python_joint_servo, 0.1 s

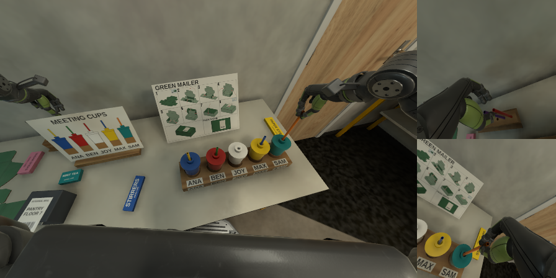R joints 80 75 -65 120 74 -72 34, 460 -296 303, 2 1 -100, 98 21 2, 0, tips 16 38 124, 24 50 125, 6 54 125, -10 42 59, -21 40 54. L joints 79 75 -79 57 79 -52 14, 511 675 218, 1 1 -100, -87 -50 -1, 24, tips 15 -27 124, 24 -66 126, 6 -66 125, -10 -40 66, -21 -39 59. Torso joints 475. Base. Head 3 54. Camera 96 5 634, 59 3 -81, 5 -100 0
right.servo_j([1.388, 1.309, -1.138, 2.093, 1.296, -1.250, 0.592])
right.gripper.move(0.000)
right.move_thumb(0.016, 0.038, 0.124)
right.move_index(0.024, 0.050, 0.125)
right.move_middle(0.006, 0.054, 0.125)
right.move_ring(-0.010, 0.042, 0.059)
right.move_little(-0.021, 0.040, 0.054)
left.servo_j([1.384, 1.313, -1.373, 0.990, 1.374, -0.915, 0.242])
left.gripper.move(0.024)
left.move_thumb(0.015, -0.027, 0.124)
left.move_index(0.024, -0.066, 0.126)
left.move_middle(0.006, -0.066, 0.125)
left.move_ring(-0.010, -0.040, 0.066)
left.move_little(-0.021, -0.039, 0.059)
torso.move(0.475)
base.move(0.000, 0.000, 0.000)
head.move(0.051, 0.941)

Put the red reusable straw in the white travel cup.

right.servo_j([1.297, 1.316, -1.177, 2.087, 1.231, -1.158, 0.603])
right.move_thumb(0.015, 0.043, 0.123)
right.move_index(0.024, 0.049, 0.125)
right.move_middle(0.006, 0.051, 0.123)
right.move_ring(-0.010, 0.041, 0.060)
left.servo_j([1.324, 1.329, -1.386, 1.023, 1.373, -0.855, 0.278])
left.move_ring(-0.010, -0.041, 0.066)
left.move_little(-0.022, -0.039, 0.059)
